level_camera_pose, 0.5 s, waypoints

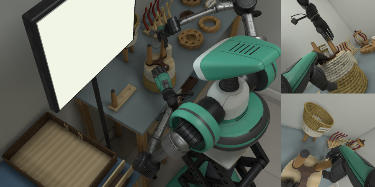R 61 1268 1333, 1 100 -1, -33 1 95, 41, tips 13 19 124, 22 73 125, 4 75 125, -13 72 122, -28 76 110. L 55 1391 1206, -17 65 74, 23 76 -61, 78, tips 15 0 124, 21 -93 126, 4 -93 125, -12 -94 121, -28 -95 107. Base. Camera 1506, -3 78 62, 100 4 0
R515817583501600499467501595041t500500500i500500500m500500500r500500500l500500500 L514848551483565574523576439078t500500500i500500500m500500500r500500500l500500500 B500500500

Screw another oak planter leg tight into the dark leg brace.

R516817583493598480409503542042t502500501i499502500m499500500r500504500l500502500 L513849551483567573524574438063t500500501i500501500m499512499
